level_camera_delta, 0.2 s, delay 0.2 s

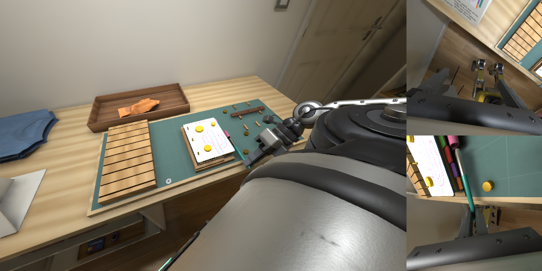R 146 382 229, -61 76 -22, 72 64 26, 9. L -357 65 -49, 0 100 0, 75 0 66, 110. Base. Head -41 48. Camera 429, 0 74 68, 100 0 0

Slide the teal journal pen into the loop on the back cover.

R496501509501500500491 L500500500 B500500500
